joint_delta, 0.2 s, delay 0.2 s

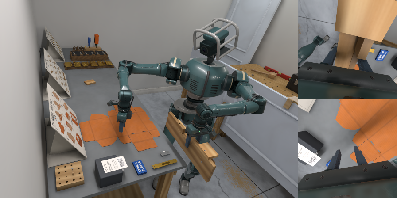R joints 95 68 -99 90 -89 86 -73, 470 -420 149, 0 -1 -100, -100 -8 0, 40. L joints 98 5 -99 72 -80 85 -79, 499 -27 179, 0 0 -100, 57 -82 0, 58. Torso joints 417. Base. Camera 1328 -194 889, -85 -10 -52, -20 97 14

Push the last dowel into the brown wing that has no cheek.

R500502500503500500501500 L502502502503501500501460 B514500516
